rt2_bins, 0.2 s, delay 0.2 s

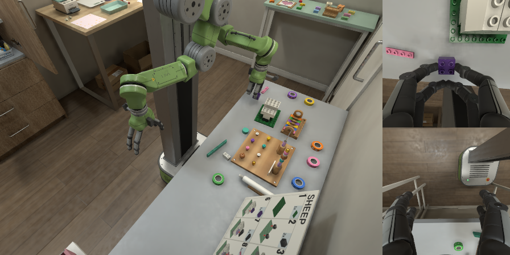R 50 -406 102, 0 0 -100, 0 100 0, 126, tips 18 -74 147, 18 74 147, -18 74 147, -18 -74 147. L 266 150 50, 0 0 -100, 8 -100 0, 26, tips 19 21 146, 18 -21 146, -18 -6 142, -18 5 142. Base. Camera 506 -731 786, -38 52 -76, 81 58 0

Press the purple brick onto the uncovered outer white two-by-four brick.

0 128 128 128 128 128 128 0 128 128 128 128 128 128 128 128 128 128 128 128 128 128 128 128 128 128 232 128 132 129 128 122 131 128 123 130 128 133 130 128 128 128
